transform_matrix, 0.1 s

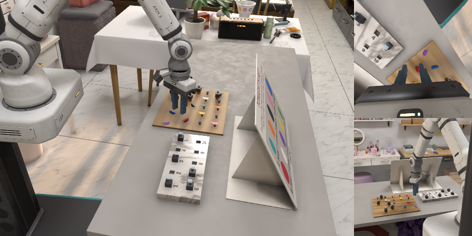R 540 83 91, 1 -1 -100, -73 68 -1, 31. Base. Camera 606 -848 699, -6 82 -57, 100 9 1
matrix: -0.679 -0.734 0.006 0.540 -0.734 0.679 -0.005 0.083 0.000 -0.008 -1.000 0.091; gripper: 0.031
base: 0.000 0.000 0.000

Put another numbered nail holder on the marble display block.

matrix: -0.915 -0.402 0.000 0.532 -0.402 0.915 0.002 0.132 -0.001 0.002 -1.000 0.092
